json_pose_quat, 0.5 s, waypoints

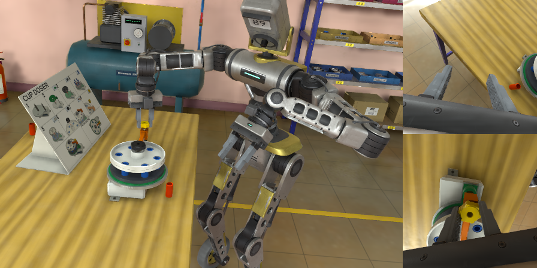R 467 -169 176, 0 0 -100, -93 36 0, 31. L 479 260 242, 67 -6 -74, -8 -100 0, 60. Base. Camera 1194 853 761, -63 -64 -44, -74 67 9
{"right": {"position": [0.467, -0.169, 0.176], "rotation": [0.000, 0.567, -0.824, -0.001], "gripper": 0.031}, "left": {"position": [0.479, 0.260, 0.242], "rotation": [0.015, 0.932, -0.040, 0.359], "gripper": 0.060}, "base": [0.000, 0.000, 0.000]}

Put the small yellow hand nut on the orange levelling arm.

{"right": {"position": [0.469, -0.168, 0.175], "rotation": [0.000, 0.565, -0.825, -0.001], "gripper": 0.044}, "left": {"position": [0.479, 0.260, 0.241]}}
